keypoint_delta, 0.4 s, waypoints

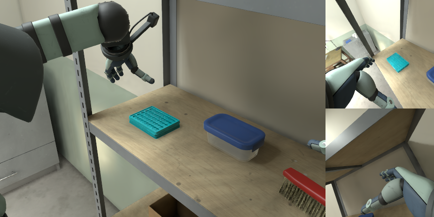R 249 263 411, -38 6 92, 86 -35 38, 81, tips 13 -10 103, 18 89 104, 3 90 105, -11 90 102. L -69 340 749, 47 88 12, 60 -21 -77, 81, tips 13 31 89, 18 -110 90, 3 -111 91, -11 -111 88. Camera 582, -1 48 87, 100 2 0

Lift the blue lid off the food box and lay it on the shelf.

R501501499 L543570567503471440585474477t500500500i500500500m500500500r500501500
